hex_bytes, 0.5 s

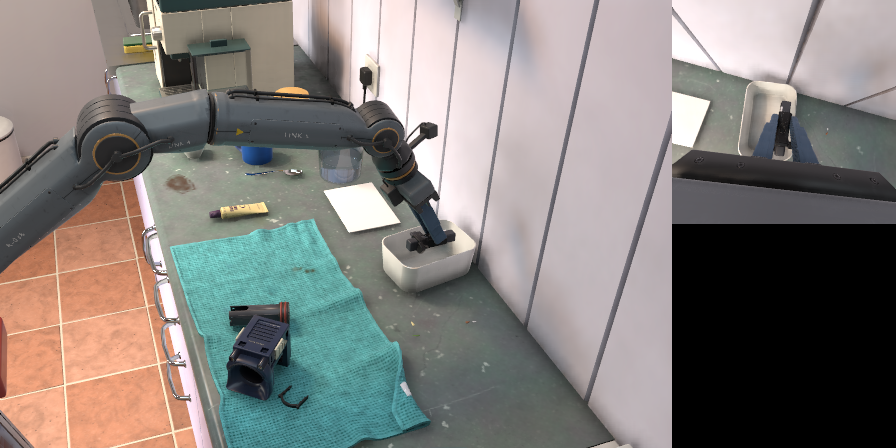R 199 825 1148, 44 88 16, 43 -6 -90, 23. Camera 943, 1 58 82, 100 -1 0

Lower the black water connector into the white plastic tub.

70179C99C81F811813E53
